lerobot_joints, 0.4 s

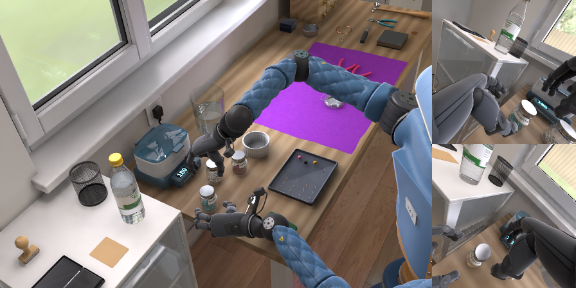R joints 120 55 -99 102 63 -82 78, 650 -345 878, 0 0 -100, 87 -50 0, 60, tips 17 8 124, 27 84 124, 6 85 124, -13 40 66. L joints 83 -6 -85 68 9 -38 138, 658 -254 809, 16 -89 -43, -98 -17 0, 65, tips 17 -6 124, 27 -87 125, 6 -88 125, -13 -40 67. Torso joints 175. Camera 735 634 1847, -9 -74 -66, -97 21 -10
{"right_j1.pos": 119.5, "right_j2.pos": 55.4, "right_j3.pos": -99.1, "right_j4.pos": 101.8, "right_j5.pos": 62.6, "right_j6.pos": -82.2, "right_j7.pos": 77.7, "right_grip.pos": 63, "right_thumb_x.pos": 17.1, "right_thumb_y.pos": 7.9, "right_thumb_z.pos": 123.5, "right_index_x.pos": 27.0, "right_index_y.pos": 84.4, "right_index_z.pos": 124.3, "right_middle_x.pos": 5.6, "right_middle_y.pos": 84.9, "right_middle_z.pos": 124.4, "right_ring_x.pos": -13.1, "right_ring_y.pos": 40.2, "right_ring_z.pos": 66.1, "left_j1.pos": 82.8, "left_j2.pos": -6.4, "left_j3.pos": -84.8, "left_j4.pos": 68.2, "left_j5.pos": 8.7, "left_j6.pos": -38.0, "left_j7.pos": 138.2, "left_grip.pos": 68, "left_thumb_x.pos": 16.7, "left_thumb_y.pos": -5.9, "left_thumb_z.pos": 123.6, "left_index_x.pos": 27.3, "left_index_y.pos": -87.4, "left_index_z.pos": 125.0, "left_middle_x.pos": 5.6, "left_middle_y.pos": -87.6, "left_middle_z.pos": 124.8, "left_ring_x.pos": -13.1, "left_ring_y.pos": -40.2, "left_ring_z.pos": 66.7, "t1.pos": 175.2}

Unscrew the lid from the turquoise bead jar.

{"right_j1.pos": 119.4, "right_j2.pos": 49.8, "right_j3.pos": -98.9, "right_j4.pos": 99.4, "right_j5.pos": 62.8, "right_j6.pos": -86.5, "right_j7.pos": 84.6, "right_grip.pos": 62, "right_thumb_x.pos": 17.2, "right_thumb_y.pos": 7.7, "right_thumb_z.pos": 123.6, "right_index_x.pos": 26.9, "right_index_y.pos": 84.5, "right_index_z.pos": 124.2, "right_middle_x.pos": 5.6, "right_middle_y.pos": 85.0, "right_middle_z.pos": 124.4, "right_ring_x.pos": -13.1, "right_ring_y.pos": 40.1, "right_ring_z.pos": 66.9, "left_j1.pos": 82.8, "left_j2.pos": -6.4, "left_j3.pos": -84.8, "left_j4.pos": 68.1, "left_j5.pos": 8.8, "left_j6.pos": -38.0, "left_j7.pos": 138.1, "left_grip.pos": 68, "left_thumb_x.pos": 16.6, "left_thumb_y.pos": -5.9, "left_thumb_z.pos": 123.6, "left_index_x.pos": 27.0, "left_index_y.pos": -87.3, "left_index_z.pos": 125.0, "left_middle_x.pos": 5.6, "left_middle_y.pos": -87.5, "left_middle_z.pos": 124.7, "left_ring_x.pos": -13.1, "left_ring_y.pos": -40.2, "left_ring_z.pos": 66.8, "t1.pos": 175.4}
